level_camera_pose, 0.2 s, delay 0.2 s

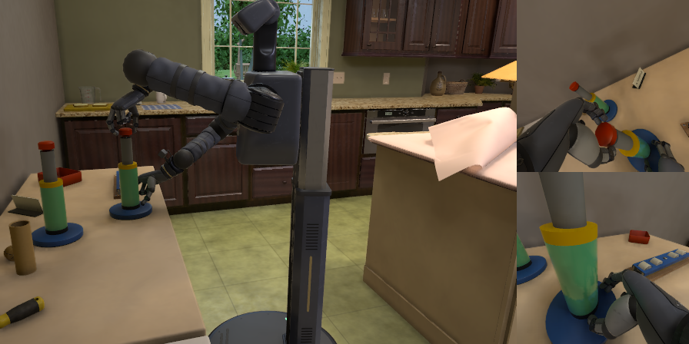R -429 512 1409, -31 81 -50, -90 -8 44, 55, tips 21 18 124, 24 89 126, 9 87 123, -10 41 64, -22 40 58. L -446 249 1374, -1 100 0, 81 0 59, 46, tips 15 -16 125, 24 -77 126, 6 -77 126, -10 -40 66, -21 -39 59. Base. Camera 546, 0 27 96, 100 -2 0
R393628602469581450410492544055t500500500i500500500m500500500r500500500l500500500 L388562593499600500581500559046t500500500i500500500m500500500r500500500l500500500 B500500500

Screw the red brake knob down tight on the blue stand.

R394632602472582450410495543069t494487500i500499500m498502502r500500499l501500499 L388563593500600500554500584046
